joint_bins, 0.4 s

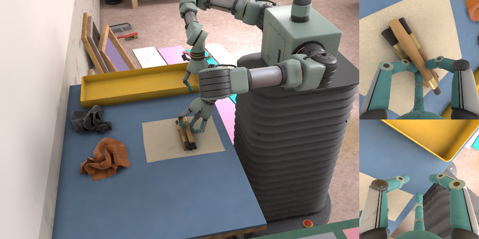R joints 103 39 -111 132 -117 88 65, 366 -160 76, 0 0 -100, -100 0 0, 48, tips 0 -32 147, 28 16 146, -28 16 147. L joints 100 14 -124 128 -159 90 101, 454 57 31, 52 0 -85, 85 2 52, 14, tips 0 22 132, 8 -6 132, -11 -7 131. Torso joints 311. Base. Camera 619 1151 961, -10 -78 -62, -98 16 -5

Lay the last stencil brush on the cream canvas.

128 128 128 128 128 128 128 87 128 128 128 128 128 128 128 128 128 126 128 127 128 125 128 130 0 128 128 128 128 128 128 128 128 128 128 128 128 128
